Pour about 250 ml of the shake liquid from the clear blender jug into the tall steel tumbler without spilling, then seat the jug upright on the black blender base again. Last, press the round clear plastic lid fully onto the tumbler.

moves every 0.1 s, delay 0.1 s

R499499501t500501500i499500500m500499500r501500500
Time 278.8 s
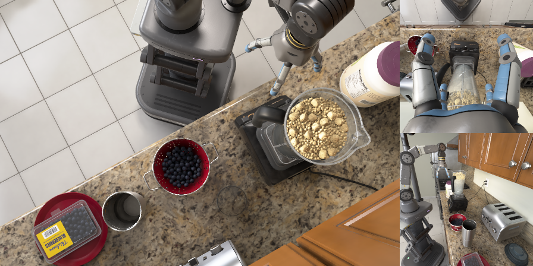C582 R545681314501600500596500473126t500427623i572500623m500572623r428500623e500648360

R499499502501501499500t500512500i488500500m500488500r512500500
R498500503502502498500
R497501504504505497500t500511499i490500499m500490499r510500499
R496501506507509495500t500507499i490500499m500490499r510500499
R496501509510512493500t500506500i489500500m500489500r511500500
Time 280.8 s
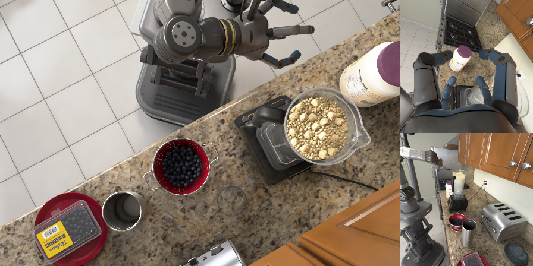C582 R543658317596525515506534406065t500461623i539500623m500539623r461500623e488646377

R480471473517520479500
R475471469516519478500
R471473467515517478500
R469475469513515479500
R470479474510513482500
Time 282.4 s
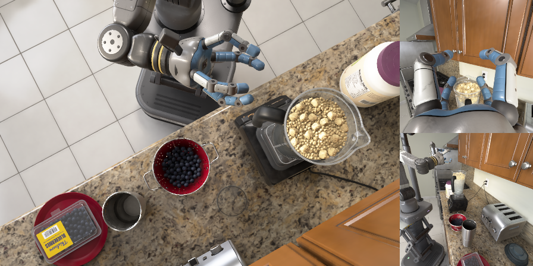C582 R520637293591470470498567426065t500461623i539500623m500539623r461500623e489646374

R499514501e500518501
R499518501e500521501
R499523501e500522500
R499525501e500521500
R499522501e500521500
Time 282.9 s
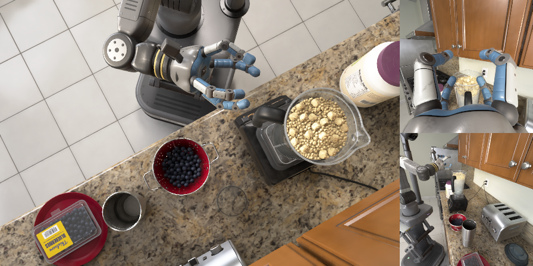C582 R520649293591470470498567426065t500461623i539500623m500539623r461500623e489657374

R499519501e500521501
R499518501e500521501
R499519501e500521501
R499520501e500521501
R499520501e500521500
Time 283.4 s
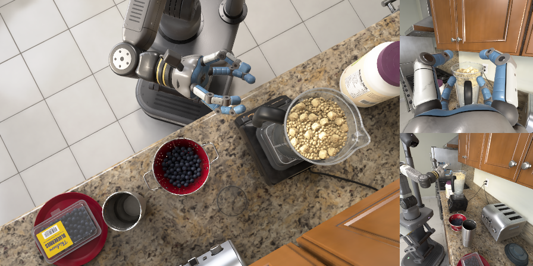C582 R520660293591470470498567426065t500461623i539500623m500539623r461500623e489668374

R499520501e500521500
R499521501e500521500
R499519501e500521501
R499518501e500521501
R499519501e500521501
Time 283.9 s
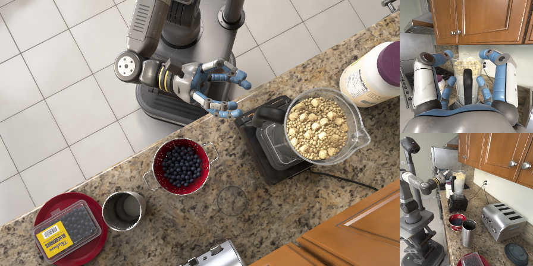C582 R520672293591470470498567426065t500461623i539500623m500539623r461500623e489680374

R499521501e500521501
R499520501e500521501
R499520501e500521500
R500519501e500521501
R500520501e500521501
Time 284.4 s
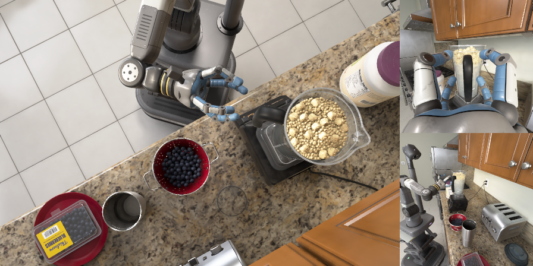C582 R520683293591470470498567426065t500461623i539500623m500539623r461500623e489691374

R499519501e500521501
R499517501e500521501
R499512501e500519501
R499507501e500512501
hold
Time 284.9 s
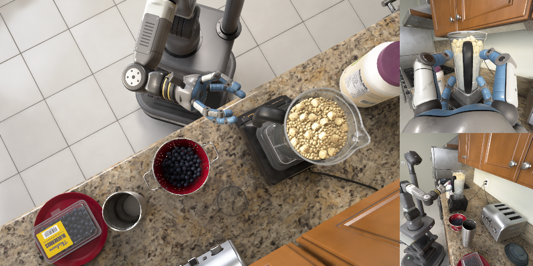C582 R520691293591470470498567426065t500461623i539500623m500539623r461500623e489700374

hold
hold
hold
R503500500
R508501497
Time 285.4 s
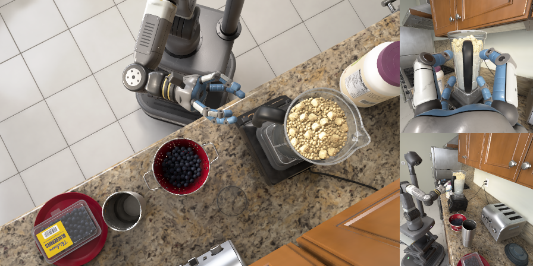C582 R521691293591470470498567426065t500461623i539500623m500539623r461500623e489701374

R516502494
R522503491
R525503491
R524502492
R522501493
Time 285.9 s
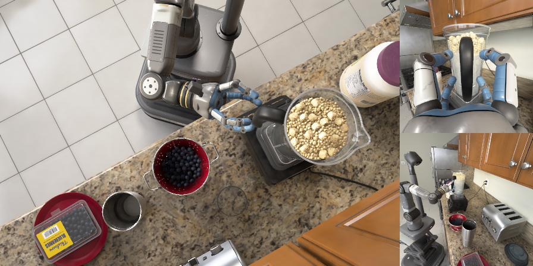C582 R532693288591470471498567426065t500461623i539500623m500539623r461500623e488701372

R520501494
R516500496
R510500498
R504500500
hold
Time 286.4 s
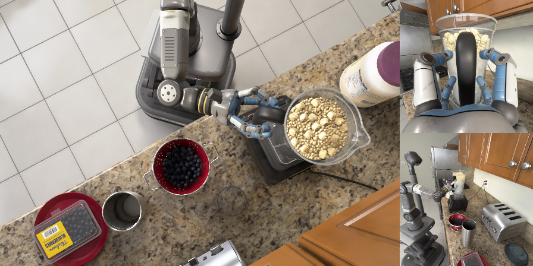C582 R540693285591470470498567426065t500461623i539500623m500539623r461500623e488701369

hold
hold
hold
R498498502
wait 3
Rt500505501i494500500m500494500r506500500
Rt500511501i488500500m500488500r512500500
